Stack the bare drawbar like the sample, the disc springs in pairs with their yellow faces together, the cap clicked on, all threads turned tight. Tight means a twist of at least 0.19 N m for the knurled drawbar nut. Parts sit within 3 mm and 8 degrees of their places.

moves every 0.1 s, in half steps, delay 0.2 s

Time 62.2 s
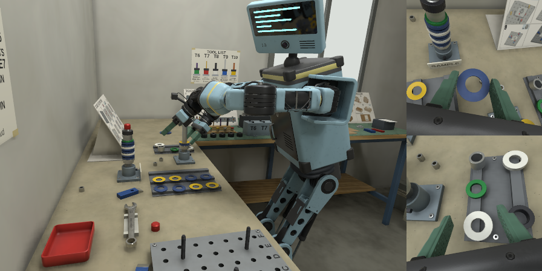C514 R481603601437571467454500589069e538542689 L461570532429570508511500599048e544525465

L550466588
L550488591
L543504580
L532510559
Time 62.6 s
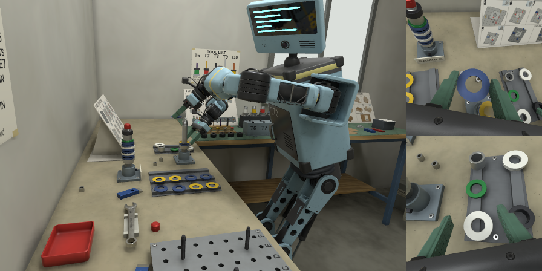C514 R481603601437571467454500589069e538542689 L471557550430571508511500599048e539517474

L518508532
hold
hold
hold
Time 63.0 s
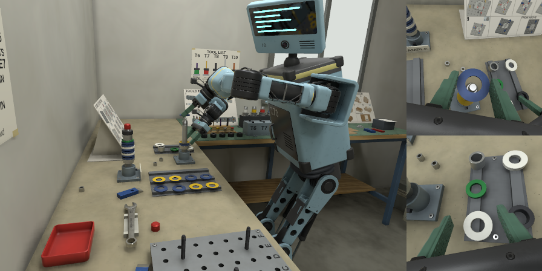C514 R481603601437571467454500589069e538542689 L478558563430571507511500599048e535516484

hold
hold
L500522500
L503540499
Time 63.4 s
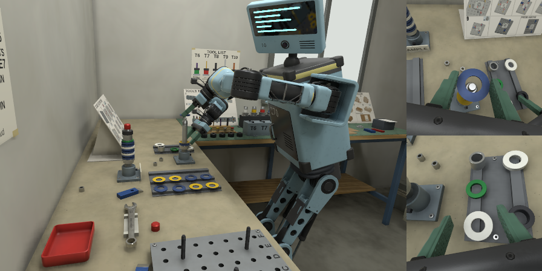C514 R481603601437571467454500589069e538542689 L478558563430571508511500599048e536517484

L503536499
L500518500
L500514500
R500504500 L500514500
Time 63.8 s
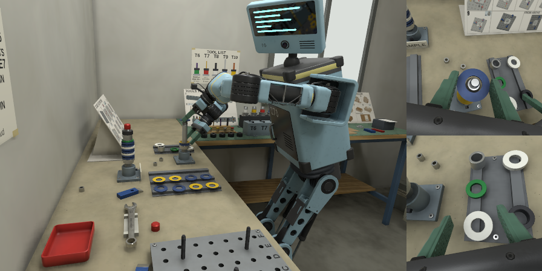C514 R481603601437571467454500589069e538542689 L479565563430571508511500599048e535520484

R498528499 L500520500
R498550499 L500528500
R500548500 L500536500
R500532500 L500538500
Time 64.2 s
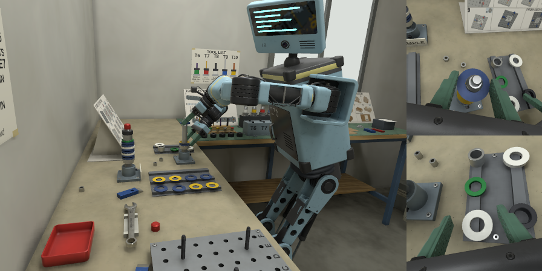C514 R481607601437571468454500589069e538543688 L479569563430571508511500599048e535522484

R500516500 L500540500
R500504500500500500469 L502540501
L502540501e498516503
R500500500 L500540500
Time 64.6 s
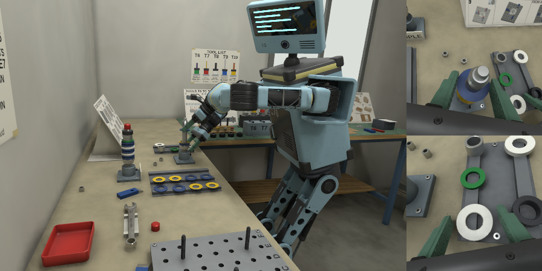C514 R481613601437571467454500589068e538547687 L478577563430571507511500599048e534527484

L500538500
L500538500
L500528500
L502518501500500500516
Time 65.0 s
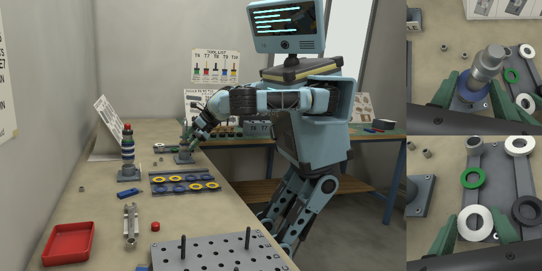C514 R481613601437571467454500589050e538548687 L479586563429571507511500599048e534531485

L502508501
hold
hold
hold
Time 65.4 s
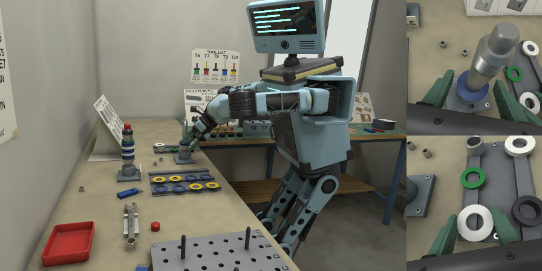C514 R481613601437571467454500589050e538548687 L479590563429570507511500599064e534534486

hold
R501476498 L521496496
R500450496 L543494491
R498422487500498500500 L558500474
R499406478500494500500 L558510453
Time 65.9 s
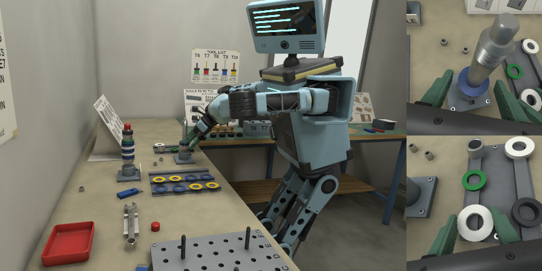C514 R481609601437571467454500589050e538547688 L482589563430571507511500599064e534534485

R496398467500494500500 L531522432
R495398457500494500500 L500530418500500500503
R496398453500494500500e474440473 L482532410
R496398453500494500500 L475526410
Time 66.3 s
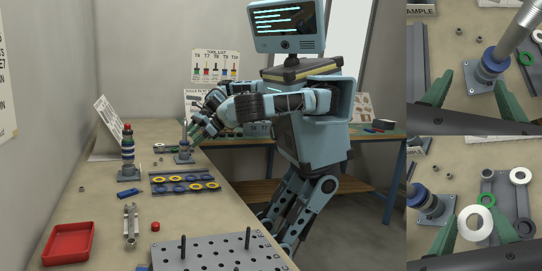C514 R480589595438570465451500587050e535537687 L491592551429570507511500599064e538534475

R496400449500494500500 L470520410
R497408440500494500500 L468516409
R492430423500494500500 L467514408e543488449
R492456409500494500500 L466514409
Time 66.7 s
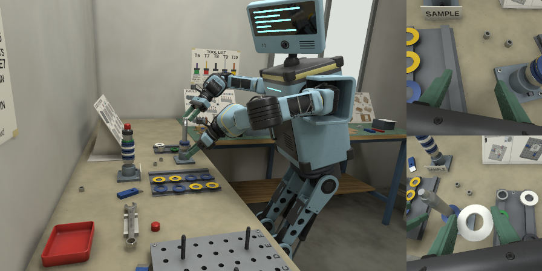C514 R480567584440570462447500585050e530525681 L485597531429570508511500599067e547536460

R490484415500494500500 L466514409
R492506435500494500500 L469516412
R497506466 L473510425
L477508444
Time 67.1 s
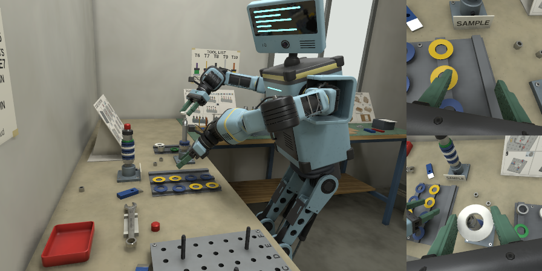C514 R478559568442571460443500582050e523518665 L478600514429570508511500599067e556534449

R502500501 L488504469
hold
hold
hold
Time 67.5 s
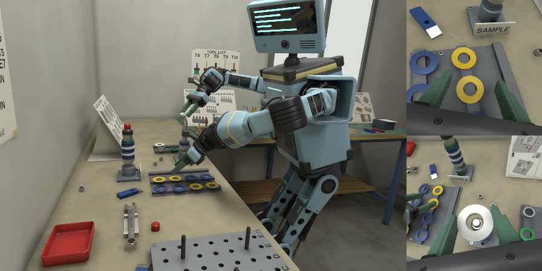C514 R478560563442571459442500581050e521519661 L474602501429570508511500599067e561533445

R497506498
R495514497
R495526497
R498534499
R500534500
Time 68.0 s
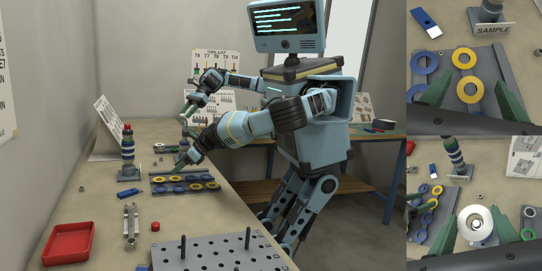C514 R477561563442571459442500581050e521520661 L474602501429570508511500599067e561533445

R500528500 L500504500
R500534500 L500524500
R498550499 L498548499
R498564499 L498546499
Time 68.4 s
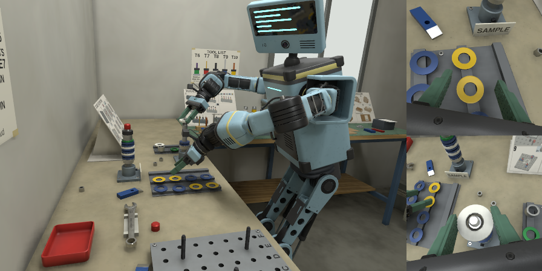C514 R477568563442571459442500581050e520524661 L474602501429570508511500599067e561534445

R500574500 L500530500
R500568500 L501516503
R500556500 L500506500500500500468
R500536500
